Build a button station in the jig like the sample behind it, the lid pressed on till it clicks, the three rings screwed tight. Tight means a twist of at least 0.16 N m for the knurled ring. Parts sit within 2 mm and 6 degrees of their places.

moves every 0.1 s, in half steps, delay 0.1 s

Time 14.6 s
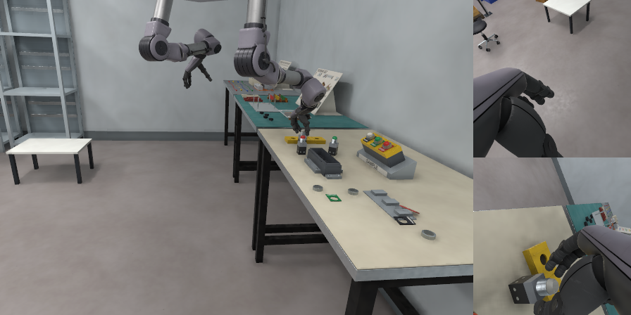C520 R580588579533593518451500587041t515519624i523574626m505575625r489540566l473538559e519515505 L461550658533592523593472477096t515512623i526395624m505394625r484394622l460398603e427510572

Rt500510500i499489500m500490500
Rt500511500i499489500m500489500
Rt500510500i499494500m500489500
Rt500508500i499494499m500495500
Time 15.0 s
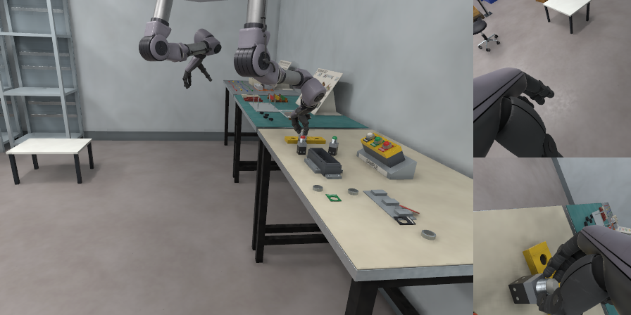C520 R580588579533593518451500587019t515529624i522563626m505564625r489540566l473538559e519515505 L461550658533592523593472477096t515512623i526395624m505394625r484394622l460398603e427510572

Rt500499499i500498499m500499499
Rt500504498i500495499m500497498r500500499l500500499
Rt501510496i499494498m500495497r500500497l500500497
Rt501512497
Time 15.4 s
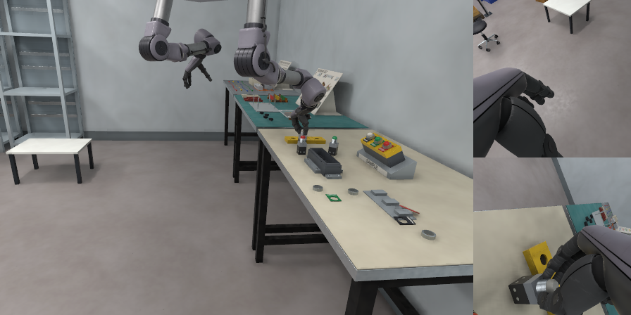C520 R580588579533593518451500587015t515530624i522560625m505561625r489540565l473538558e519515505 L461550658533592523593472477096t515512623i526395624m505394625r484394622l460398603e427510572

Rt501509498i500496499m500496499r500500497
Ri500495499m500496499r500500497l500500498
Rl500500498
Rr500500497l500500498
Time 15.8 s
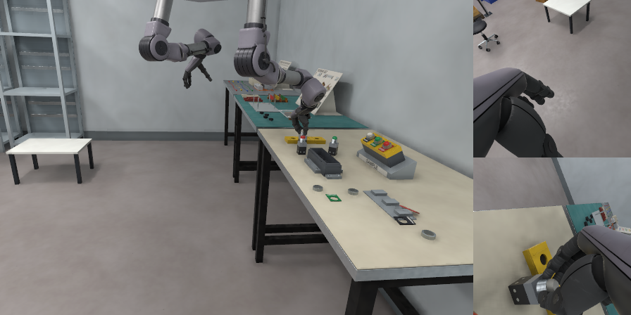C520 R580588579533593518451500587015t515531624i522560626m505561625r489540562l473538556e519515505 L461550658533592523593472477096t515512623i526395624m505394625r484394622l460398603e427510572

Rr500500497l500500498
R500494500
R500482500r500501497l500501498
R502464492500498500500
R503444482t500509498m500494498l500501498
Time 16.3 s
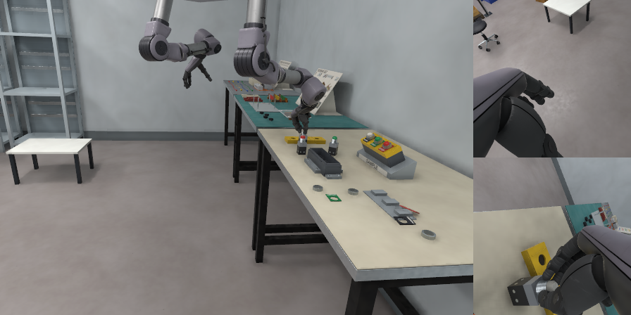C520 R580587579533593518451500587013t515532624i521559625m505561625r488541558l473538553e518515505 L461550658533592523593472477096t515512623i526395624m505394625r484394622l460398603e427510572

R504430465501498502500r500501499
R507424448500496504500
R511430431500494504500t501511497i500495499m500493498r500501499l500501499
R512442419501494502500t501512496i500494498m500493497r500501499
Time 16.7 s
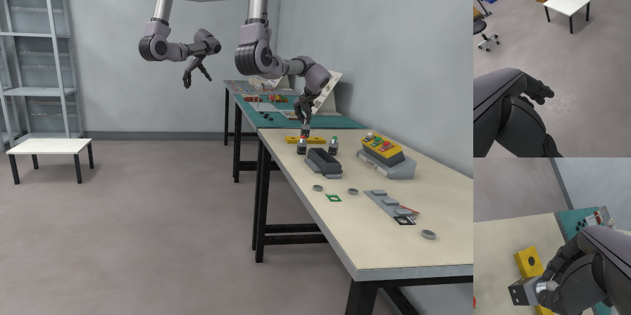C520 R581573572531593519449500586013t515532624i521559625m505561625r488542556l472539551e520512492 L461550658533592522593472477096t515512623i526395624m505394625r484394622l460398603e427510572

R510464411501494502500t501513496m500492497
R511486405500494504500m500492496
R513508404500494504500
R512524407502494503500
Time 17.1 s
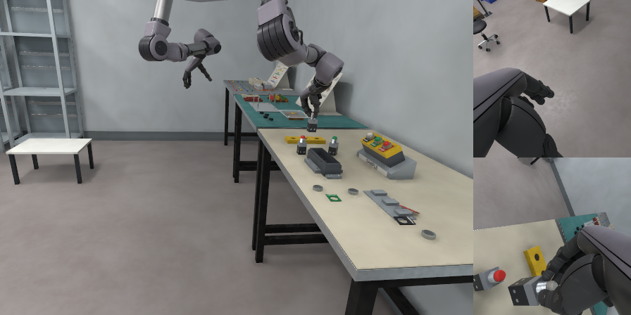C520 R583565551528594521445498584012t515532624i521558625m505561625r488543555l472540551e539490461 L461550658533592522593472477096t515512623i526395624m505394625r484394622l460398603e427510572

R509534421t500511497i500496499m500494497
R508536438501498502500t500508498i500498500m500495498
R507530455
R504520469i500497499
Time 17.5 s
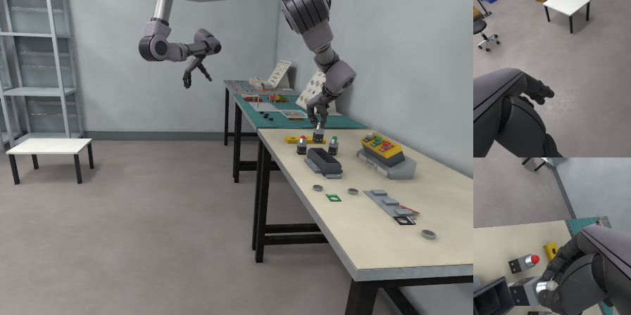C520 R585572536526594522443496582012t515532624i521558626m505561625r488543555l472540551e547480454 L461550658533592522593472477096t515512623i526395624m505394625r484394622l460398603e427510572

R503512482
hold
R500502500
hold
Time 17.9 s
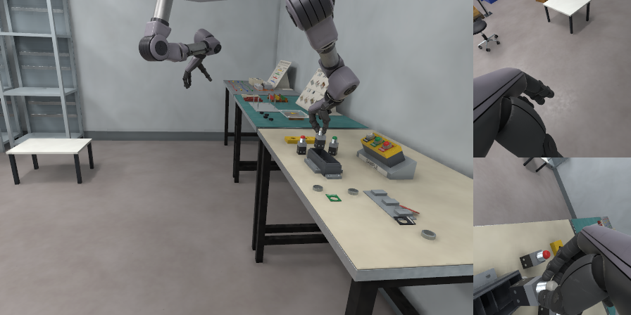C520 R586574532526594522443496582012t515532624i521558625m505561625r488543555l472540551e547480454 L461550658533592523593472477096t515512623i526395624m505394625r484394622l460398603e427510572

hold
R500502500499498498500
R497506499497498495500
R496510498497498495500
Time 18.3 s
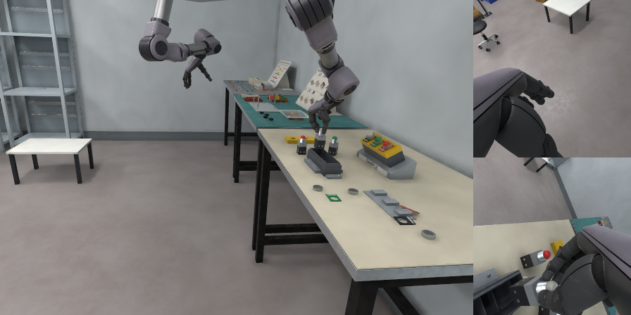C520 R586574532527594522442497582012t515532624i521558625m505561625r488543555l472540551e546481454 L461550658533592523593472477096t515512623i526395624m505394625r484394622l460398603e427510572

R496510498498500497500
R500510500
R500512500
R500512500
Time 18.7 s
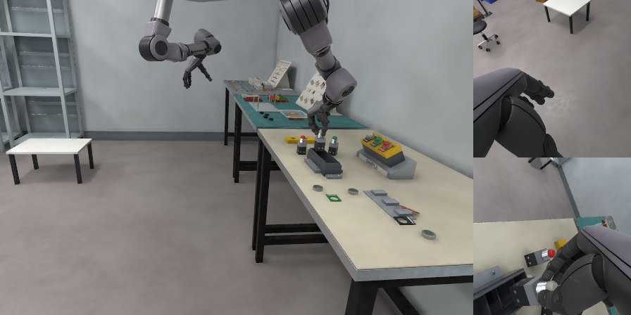C520 R585577532529593521442500582012t515532624i521558625m505561625r488543555l472540551e544483456 L461550658533592523593472477096t515512623i526395624m505394625r484394622l460398603e427510572

R500512500
R500512500
R500510500
R500510500
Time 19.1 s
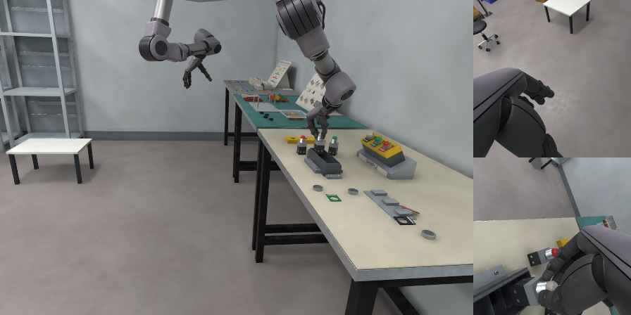C520 R585579532529593521442500582012t515532624i521558625m505561625r488543555l472540551e542486457 L461550658533592523593472477096t515512623i526395624m505394625r484394622l460398603e427510572

R500512500
R500512500
R500510500
R500510500
